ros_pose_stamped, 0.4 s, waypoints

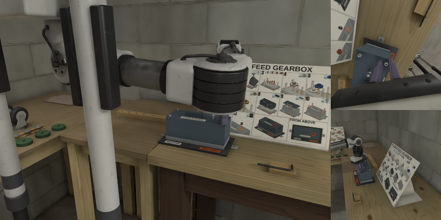R 555 -297 110, 1 1 -100, -85 -52 -1, 17. Base. Camera -237 -459 399, 86 41 -31, 42 -91 -1
pose: {position: {x: 0.5549, y: -0.2972, z: 0.1097}, orientation: {x: -0.873, y: 0.487, z: 0.000, w: 0.006}}
gripper: {position: 0.0175}
base: {forward: 0.0000, left: 0.0000, turn_left: 0.000}

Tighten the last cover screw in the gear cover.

pose: {position: {x: 0.5549, y: -0.2969, z: 0.1095}, orientation: {x: -0.998, y: 0.070, z: -0.004, w: 0.003}}
base: {forward: 0.0001, left: 0.0000, turn_left: 0.000}
